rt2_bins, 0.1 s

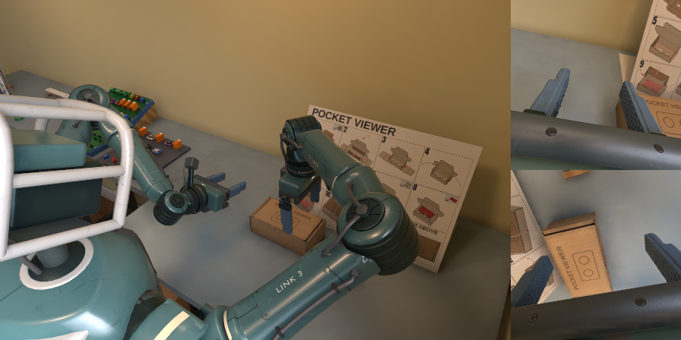R 472 -150 148, 0 0 -100, -100 -1 0, 110. L 488 73 131, 96 0 -29, -1 -100 -2, 60. Base. Camera -78 -476 744, 62 51 -60, 59 -80 -7

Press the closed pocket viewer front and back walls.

1 128 128 128 128 128 128 0 128 128 128 128 128 128 115 128 128 128
